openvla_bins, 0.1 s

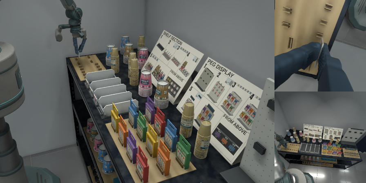R -382 -255 1673, -2 86 51, -92 19 -35, 2. Base. Camera 746, 2 -86 -51

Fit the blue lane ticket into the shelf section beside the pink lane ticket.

136 138 111 128 128 128 0 128 128 128
